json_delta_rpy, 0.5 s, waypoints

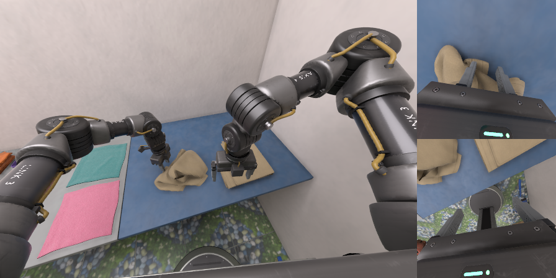R 372 -104 237, 0 0 -100, 0 -100 0, 110. L 576 199 39, 0 0 -100, 95 -31 0, 44. Base. Camera 131 -6 682, 70 -5 -72, -7 -100 0

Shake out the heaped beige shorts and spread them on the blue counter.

{"right": {"position": {"x": -0.1, "y": -0.1, "z": 0.0}}, "left": {"position": {"x": 1.5, "y": 2.0, "z": -11.2}}}
